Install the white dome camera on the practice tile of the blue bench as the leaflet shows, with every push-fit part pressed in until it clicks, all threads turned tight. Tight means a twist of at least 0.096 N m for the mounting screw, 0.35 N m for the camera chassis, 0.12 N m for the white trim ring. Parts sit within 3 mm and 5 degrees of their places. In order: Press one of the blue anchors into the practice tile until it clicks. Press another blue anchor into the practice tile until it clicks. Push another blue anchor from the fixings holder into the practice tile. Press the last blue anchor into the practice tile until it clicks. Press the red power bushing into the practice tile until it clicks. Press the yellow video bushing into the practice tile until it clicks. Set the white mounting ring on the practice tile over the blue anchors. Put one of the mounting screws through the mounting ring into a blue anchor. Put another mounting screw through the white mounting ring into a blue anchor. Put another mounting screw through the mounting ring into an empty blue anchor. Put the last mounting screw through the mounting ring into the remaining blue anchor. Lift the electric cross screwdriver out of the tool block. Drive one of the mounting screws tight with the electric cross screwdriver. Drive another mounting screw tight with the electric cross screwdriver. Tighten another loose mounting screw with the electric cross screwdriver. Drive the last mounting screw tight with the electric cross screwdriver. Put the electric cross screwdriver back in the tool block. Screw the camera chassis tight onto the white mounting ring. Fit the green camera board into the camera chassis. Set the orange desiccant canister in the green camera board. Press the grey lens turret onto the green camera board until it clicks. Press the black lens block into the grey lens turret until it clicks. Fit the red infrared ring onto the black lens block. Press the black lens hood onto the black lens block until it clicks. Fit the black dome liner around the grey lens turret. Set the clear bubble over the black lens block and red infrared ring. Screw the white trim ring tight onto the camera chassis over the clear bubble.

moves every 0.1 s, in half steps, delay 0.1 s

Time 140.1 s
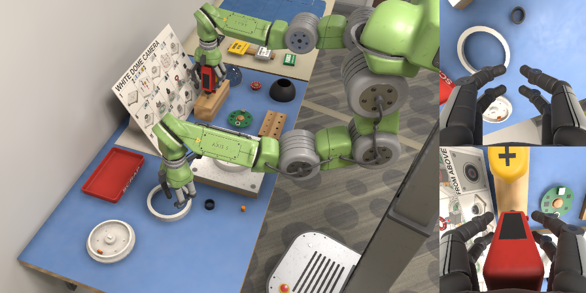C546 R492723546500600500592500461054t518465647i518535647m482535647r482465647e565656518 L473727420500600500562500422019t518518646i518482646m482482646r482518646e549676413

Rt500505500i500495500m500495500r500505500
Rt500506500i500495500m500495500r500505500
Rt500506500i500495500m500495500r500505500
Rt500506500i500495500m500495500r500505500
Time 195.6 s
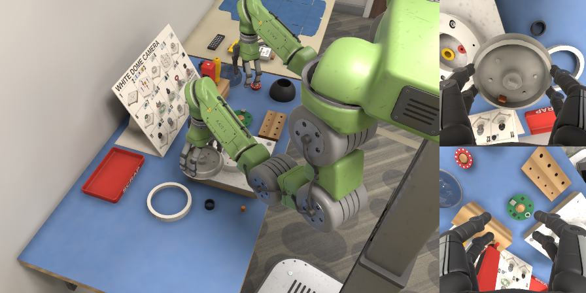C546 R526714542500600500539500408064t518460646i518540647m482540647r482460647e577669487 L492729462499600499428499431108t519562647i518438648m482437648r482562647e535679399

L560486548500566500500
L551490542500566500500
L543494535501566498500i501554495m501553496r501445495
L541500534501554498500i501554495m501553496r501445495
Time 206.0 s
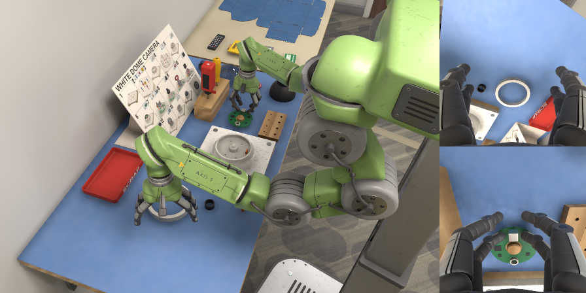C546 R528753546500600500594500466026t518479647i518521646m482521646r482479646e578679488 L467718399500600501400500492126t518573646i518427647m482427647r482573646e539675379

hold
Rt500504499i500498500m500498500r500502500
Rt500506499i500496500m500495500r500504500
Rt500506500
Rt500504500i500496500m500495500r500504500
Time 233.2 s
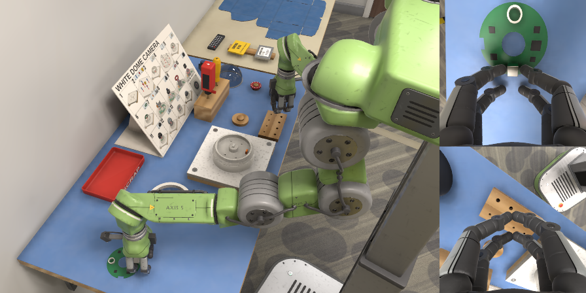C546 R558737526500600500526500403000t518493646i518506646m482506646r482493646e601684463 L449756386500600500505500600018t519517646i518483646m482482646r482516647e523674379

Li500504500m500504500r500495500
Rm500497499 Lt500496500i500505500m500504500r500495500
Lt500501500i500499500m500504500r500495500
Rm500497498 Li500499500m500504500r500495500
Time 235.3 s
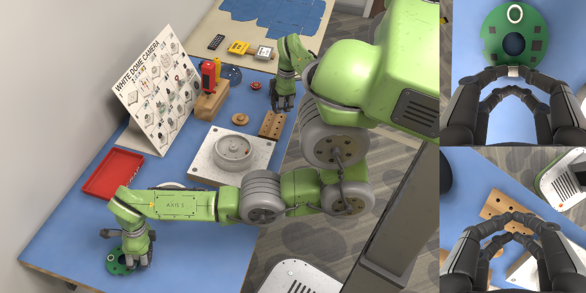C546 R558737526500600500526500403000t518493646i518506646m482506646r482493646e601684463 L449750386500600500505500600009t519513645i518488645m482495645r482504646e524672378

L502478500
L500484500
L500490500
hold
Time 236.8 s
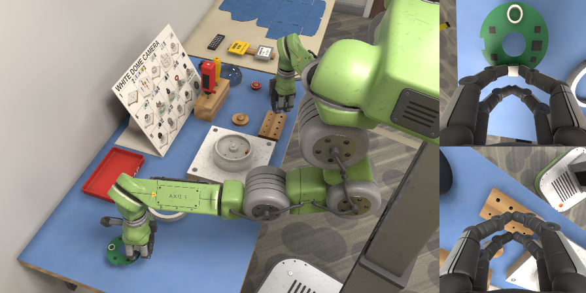C546 R558737526500600500526500403000t518493646i518506646m482506646r482493646e601684463 L451743390500600500520500598009t519513645i518488645m482495645r482504646e527670379

L535482570500576500500
L530484569500580500500
L524486560502580500500
L522486559501580498500
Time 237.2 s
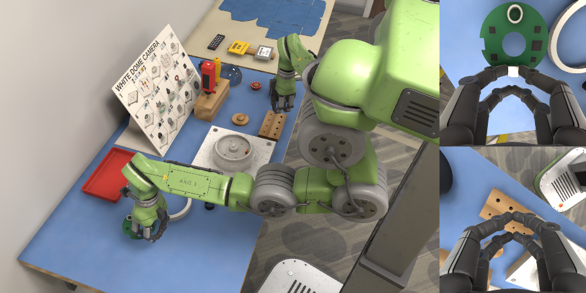C546 R558737526500600500526500403000t518493646i518506646m482506646r482493646e601684463 L457740403499600499568501574009t519513645i518488645m482495645r482504646e531670381

L521484563501580498500
L523484564500580500500
Re500498500 L528484565500580500500e503510514
L532484566502580500500
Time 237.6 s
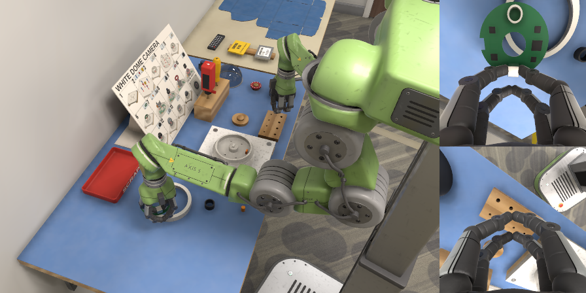C546 R558737526500600500526500403000t518493646i518506646m482506646r482493646e601684463 L462737416500600499597501524009t519513645i518488645m482495645r482504646e532671384

L536482566502580500500
L539484561502580500500
L540484556500580498500
L543486554500580498500
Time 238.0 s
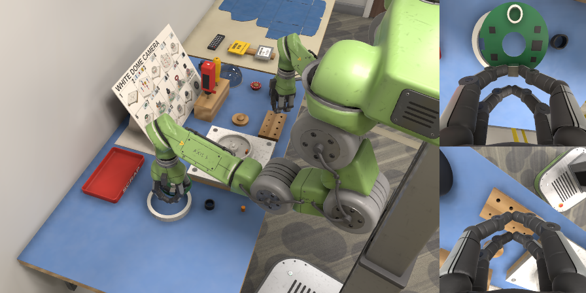C546 R558737526500600500526500403000t518493646i518506646m482506646r482493646e601684463 L469734430499600500594501467009t519513645i518488645m482495645r482504646e533671387

L545484551500580500500
L550484548502580500500
L552484547501580498500
L552484547500580498500
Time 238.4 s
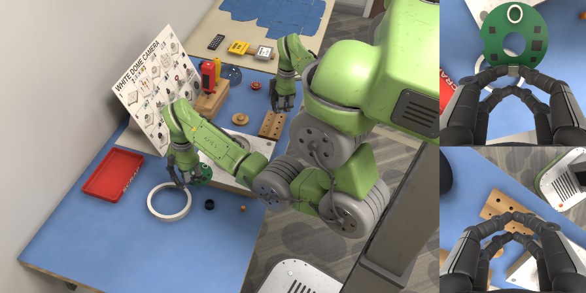C546 R558737526500600500526500403000t518493646i518506646m482506646r482493646e601684463 L478731441499600500561500421009t519513645i518488645m482495645r482504646e536672388

L552484547500580498500
Rt500502498 L552484547501580498500
L550484548502580500500
Rt500502499 L549484550500580500500
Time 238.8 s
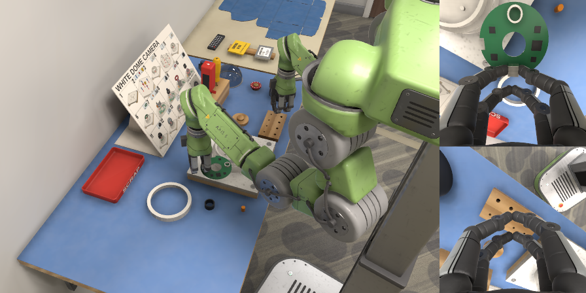C546 R558737526500600500526500403000t518493645i518506646m482506646r482493646e601684463 L490727452499600500500500400009t519513645i518488645m482495645r482504646e537672391

L547484553500580498500
L548484555500580498500
L546482557502580500500
L544484557502580500500
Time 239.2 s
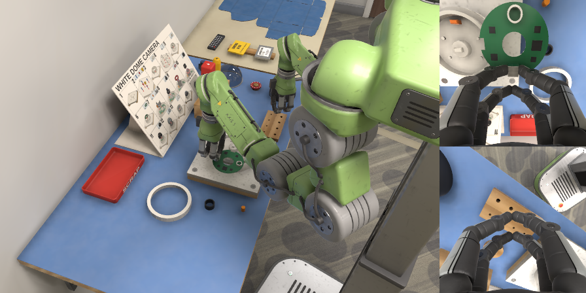C546 R558737526500600500526500403000t518493646i518506646m482506646r482493646e601684463 L499724462500600500451499413009t519513645i518488645m482495645r482504646e537672397

L541484554500580498500
L538484551500580498500
L537484551502580500500
L537484553502580500500i499539474
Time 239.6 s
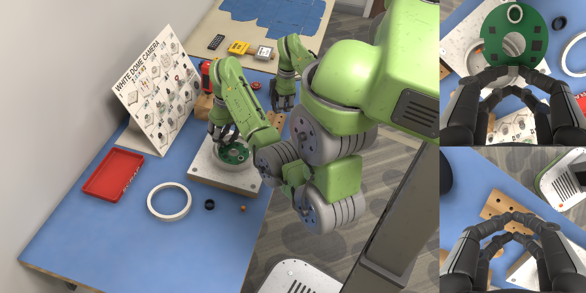C546 R558737526500600500526500403000t518493646i518506646m482506646r482493646e601684463 L507721474500600499411500454009t519513645i518488645m482495645r482504646e537671405

L540484556500580500500
L540486558500580500500
L539492554502576500500
L530512542502560500500
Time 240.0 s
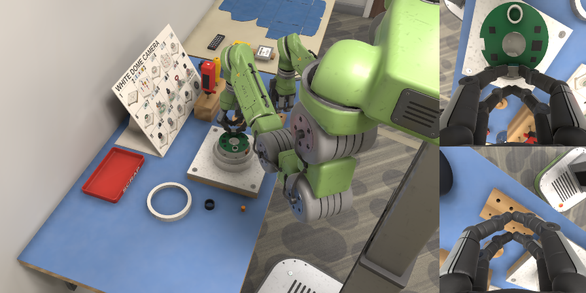C546 R558737526500600500526500403000t518493646i518506646m482506646r482493646e601684463 L516719488500600499401500516009t519513645i518488645m482495645r482504646e537670415

L521534528502540500500
L511542514502520500500
L505536503
L501524498
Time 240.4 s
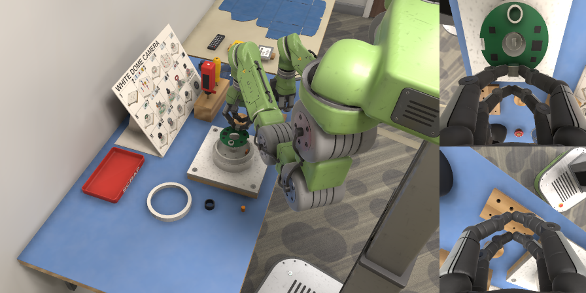C546 R558737526500600500526500403000t518493646i518506646m482506646r482493646e601684463 L519725492500600499406500535009t519513645i518488645m482495645r482504646e538673418

L501516496
hold
L501504498
hold
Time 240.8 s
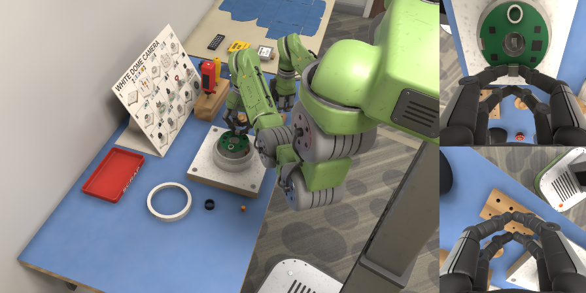C546 R558737526500600500526500403000t518493646i518506646m482506646r482493646e601684463 L519728492500600500406500535009t519513645i518488645m482495645r482504646e538674417

hold
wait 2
L499498496
L499498494
hold
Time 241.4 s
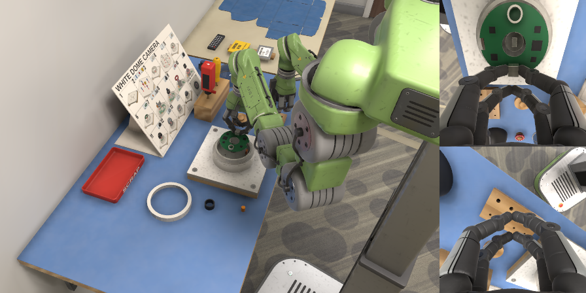C546 R558737526500600500526500403000t518493646i518506646m482506646r482493646e601684463 L519729492500600500406500534009t519513645i518488645m482495645r482504646e538674417

hold
Rt500503499
hold
L499500496
L501504496
L501510496
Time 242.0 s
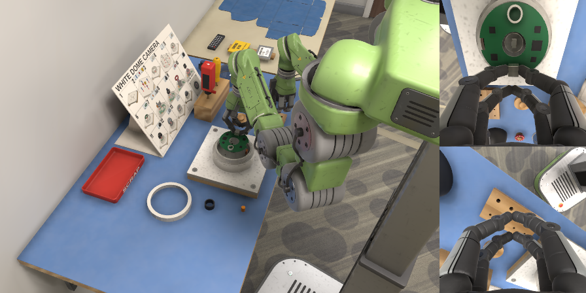C546 R558737526500600500526500403000t518493646i518506646m482506646r482493646e601684463 L519729492500600500406500534009t519513645i518488645m482495645r482504646e538674417

L501514498498500500500i499539474
L500516498i499539474
L500518498500502498500i499539474
L501520496i499539474
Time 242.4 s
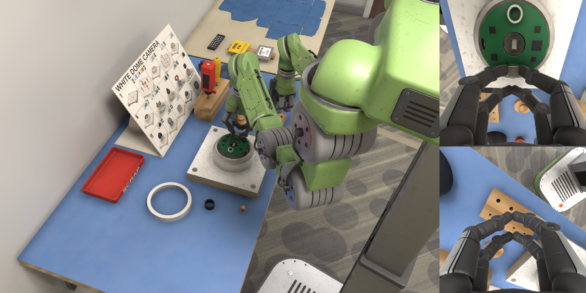C546 R558737526500600500526500403000t518493646i518506646m482506646r482493646e601684463 L519733492501600499406501535009t519513645i518488645m482495645r482504646e538675417

L501518498500500500500i499539474
L501518498i499539474
L499516496i499539474
L500512498i499539474
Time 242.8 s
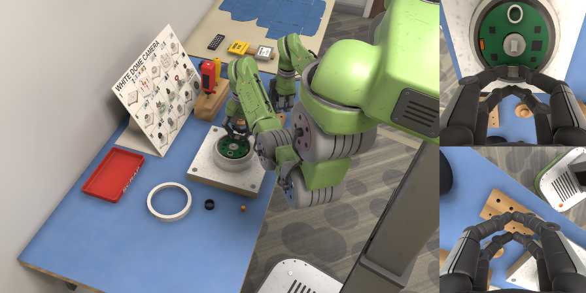C546 R558737526500600500526500403000t518493646i518506646m482506646r482493646e601684463 L519737492500600499406501535009t519513645i518488645m482495645r482504646e538677417

Li499539474
Li499539474
Li499539474
Li499539474
Rt500502499m500497499 Lt500479490i499531482m500530480r500468479
Rt500498499i500502499m500501499r500499499 L501502496t500493498i500512496m500511495r500488495
Rt500490500i500511500m500509500r500491500 Lt500501500i500500501m500499500r500501500
Rt500485501i500516501m500514501r500487501 Lt500501500i500499500
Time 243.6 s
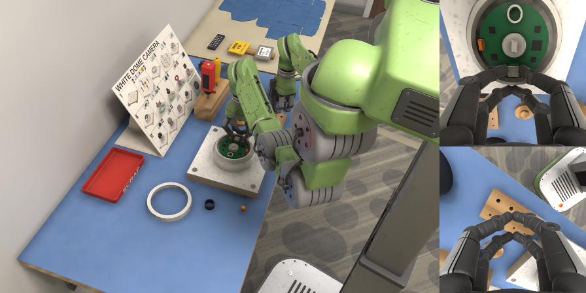C546 R558737526500600500526500403000t518492645i518507646m482507646r482492646e601684463 L519737492500600499406501535010t519514645i518487646m482494646r482504646e538677417

Ri500515501m500513501r500488501 L499502496t500501499i500498499m500499499r500502499
Ri500509501 Lt500501499i500497499m500499499r500502499
Ri500503500 L500496498t500506500i500494500m500493500r500506500
Rt501500500 L501476498t500510501i500491501m500488501r500513500
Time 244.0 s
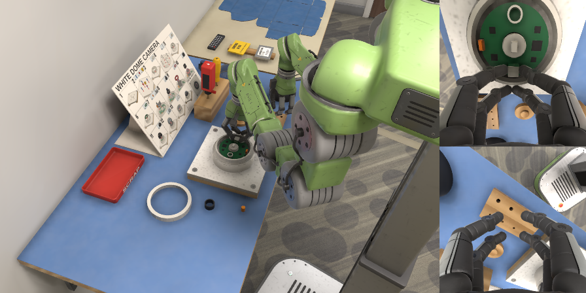C546 R558737526500600500526500403028t518478647i518522647m482520647r482480646e601684463 L519737492500600499406501535015t519516645i518485645m482492645r482507646e538677417

R499498494 L501454496t500509502m500488501r500513501
R488492482t500501500i500499500 L495434487t500503501i500497501
R474486467 L486424475t500498501
R458480452502498500500t500501500 L472426457500496500500r500503500
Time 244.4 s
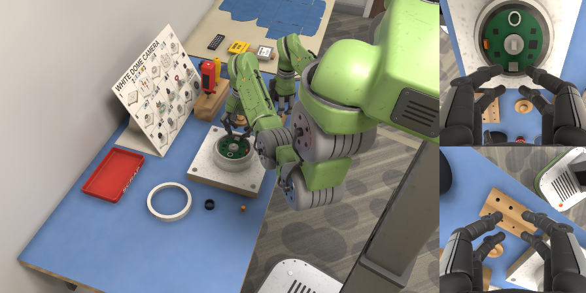C546 R556736524500600500526500403027t519478647i518522647m482520647r482479646e601684462 L518727490500600499406500535031t519524646i518478646m482480646r482520647e538673416

R445476441500496500500t500501500i500499500 L462442441500490500500
R435474431500494500500 L455462432500478498500r500501500
R429474424 L455478428498468499500
R428480422500496500500 L448490420498464500500
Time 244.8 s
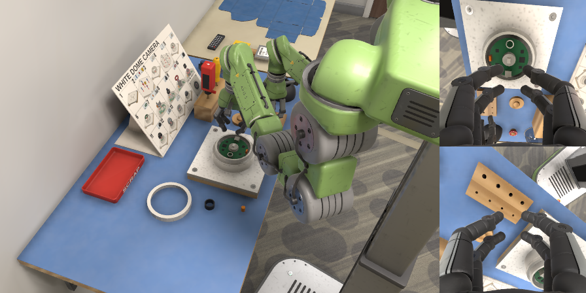C546 R542731510501600501529500404025t518479647i518521647m482520647r482479646e600683461 L509717477501600500402501521027t519522647i518478646m482479646r482522647e536671407

R432486419 L440498411498466500500
R452486409499498502500 L437500406498466500500
R474482397499496502500 L437500404498468500500
R493480391498494500500 L438500401498468500500
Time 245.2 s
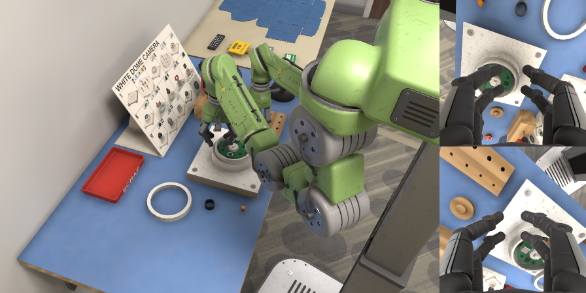C546 R532729495500600501530501405025t518479647i518520647m482520647r482479646e600683459 L498716461500600500400500500027t519522647i518478646m482479646r482522647e536671395

R501480389498494500500 L438500401498468500500
R503488390498494500500 L438500403498468500500
R497500392498494500500 L437500406498470500500
R488518396 L437500406498470500500
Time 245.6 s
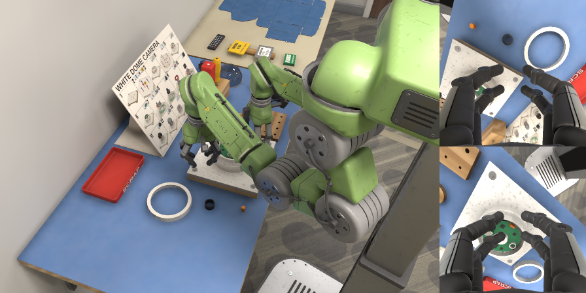C546 R532726472500600501534501406025t518479647i518520647m482520647r482479646e605683457 L485716441501600500403501478027t519522647i518478646m482479646r482522647e537672387

R479532400498496499500 L437500406499468502500
R471540404 L437500406499468502500
R468544405498498500500 L439500407499468502500
R464546408 L448500418499464502500
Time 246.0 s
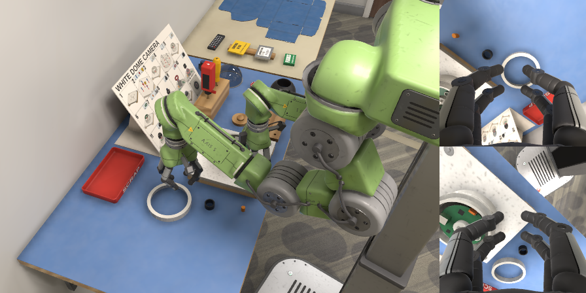C546 R527732452501600501537501407025t518479647i518520647m482520647r482479646e600688456 L472716422501600500410501457027t519522647i518478646m482479646r482522647e535672383

R461544411 L457500432498464500500
R463542420497498503500 L464500441498472500500
R468540434 L465500445500484502500
R479540456 L468504450500492502500
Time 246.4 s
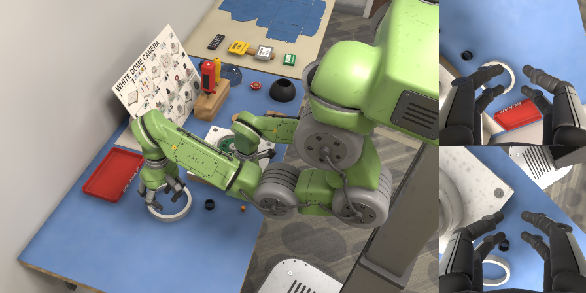C546 R519741434501600501538501407025t518479647i518520647m482520647r482479646e591691452 L462717408501600500422501438027t519522647i518478646m482479646r482522647e532671382

R490536476498500500500 L474504461
R498522490 L489504478
hold
R502500501
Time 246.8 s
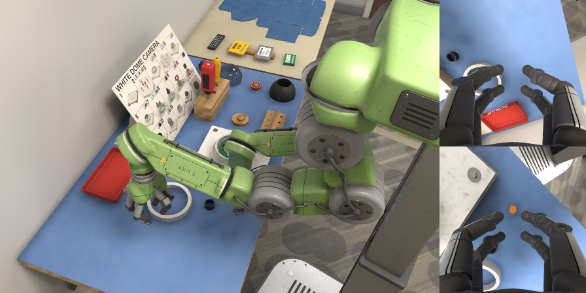C546 R516748429501600501538500407025t518480647i518520647m482520647r482479646e589692451 L457718401500600501423501436027t519522647i518478646m482479646r482522647e530672381

hold
hold
L502498500
R500500502 L502498501
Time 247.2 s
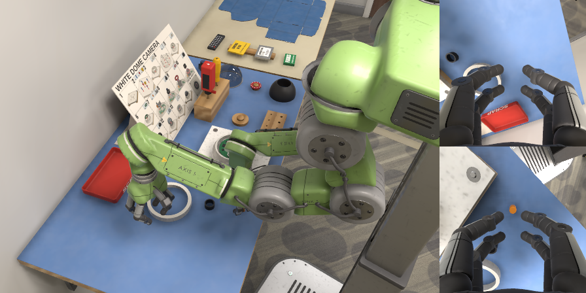C546 R516748429500600500538500407025t518480647i518520647m482520647r482479646e589692451 L457718401500600500423500436027t519522647i518478646m482479646r482522647e530672381

R501500504 L503498503
hold
hold
hold
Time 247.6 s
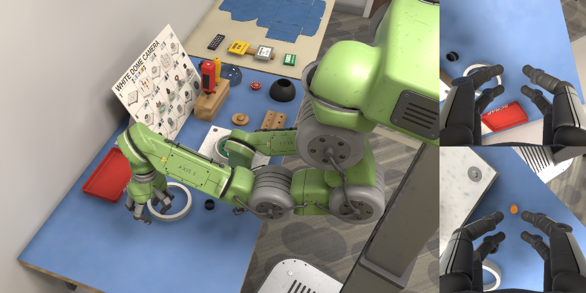C546 R516748429500600500538500407025t518480647i518520647m482520647r482479646e589692451 L457718401500600500423500436027t519522647i518478646m482479646r482522647e530672381

R506514499
R507528496500498502500
R505534497
R504528499
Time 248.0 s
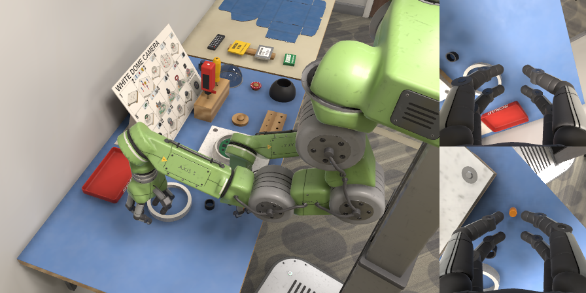C546 R517753429500600500538500408025t518480647i518520647m482520647r482479646e590694452 L457718401500600500423500436027t519522647i518478646m482479646r482522647e530672381

R502516500
R502506501
hold
hold
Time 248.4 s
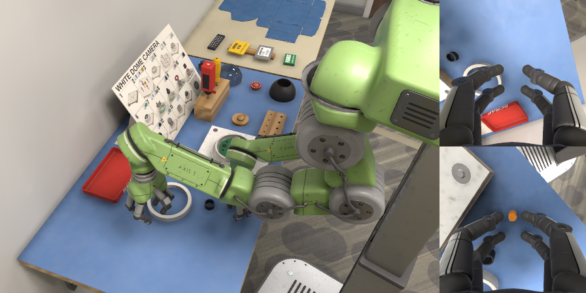C546 R517755429500600500538500408025t518480647i518520647m482520647r482479646e591694452 L457718401500600500423500436027t519522647i518478646m482479646r482522647e530672381

R502498500t500503500i500497500m500497500r500503500
Rt500505500i500495500m500495500r500505500
Rt500505500i500495500
Rt500505500i500494500m500495500r500505500
Rt500505500i500494500m500495500r500505500
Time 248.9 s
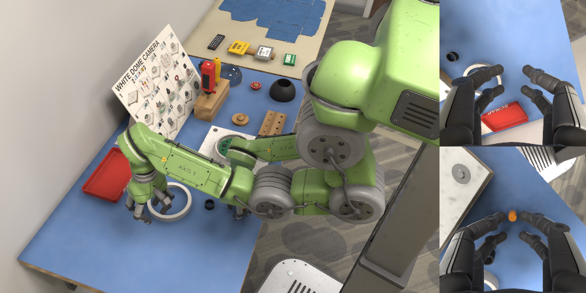C546 R517755429500600500538500408015t518485647i518515647m482516647r482484647e591694452 L457718401500600500423500436027t519522647i518478646m482479646r482522647e530672381

Rt500505500i500494500m500495500r500505500
Rt500503500i500497500m500495500r500505500
Rt500500499i500499499m500495500r500505500
Rm500495500r500505500
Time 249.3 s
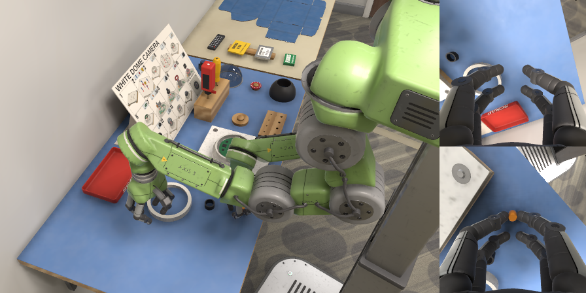C546 R517755429500600500538500408010t518487647i518513648m482511647r482489647e591694452 L457718401500600500423500436027t519522647i518478646m482479646r482522647e530672381

Rm500495500r500505500
Rm500497500r500503500
Rt500504499i500493498m500495498r500504498
Rt500508497i500488496m500491495r500509495
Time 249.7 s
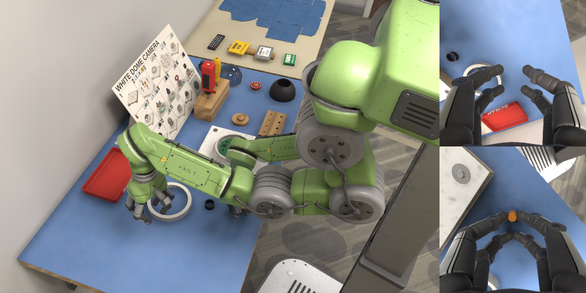C546 R517755429500600500538500408011t518486646i518513647m482507647r482493647e591694452 L457718401500600500423500436027t519522647i518478646m482479646r482522647e530672381

Rt500506498i500491497m500494496r500506496
R502496501t500506498m500494497r500506497
R501480504
R500460510i500492497
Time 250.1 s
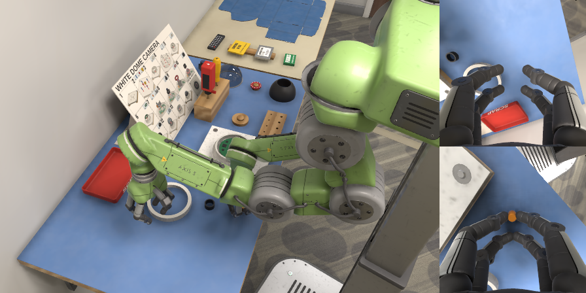C546 R517753429500600500538500408008t518487646i518512647m482506646r482494646e591694452 L457718401500600500423500436027t519522647i518478646m482479646r482522647e530672381

R496444526m500493497r500506497
R493438543500496500500t500507498i500491497r500507497
R489436560500484500500t500508497i500489496m500491496r500509496
R486436573500472500500t500509497i500488495m500490496r500510496
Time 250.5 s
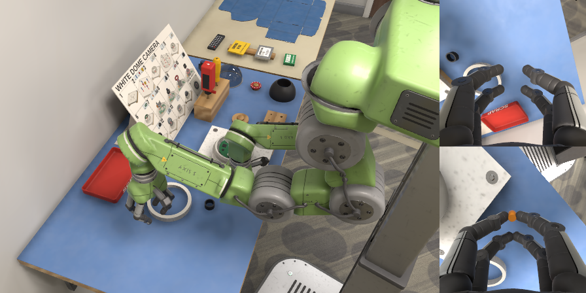C546 R514740439499600500545500411008t518488647i518512647m482506646r482494645e590691453 L457718401500600500423500436027t519522647i518478646m482479646r482522647e530672381

R484438582502468500500t500509496i500486494m500489495r500511495
R483440586502470500500
R484446588501470498500
R483452586501468498500
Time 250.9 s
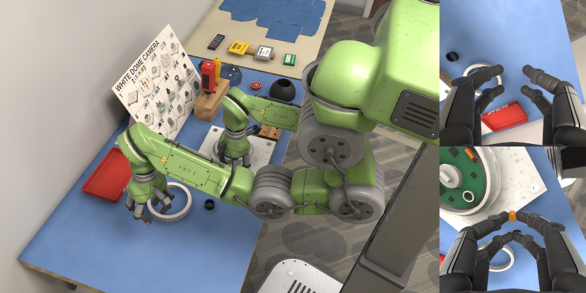C546 R511729455499600500561500421008t518488646i518512647m482506646r482494645e586685456 L457718401500600500423500436027t519522647i518478646m482479646r482522647e530672381

R485472577502476500500
R487494567502486500500
R493514539
R499524515
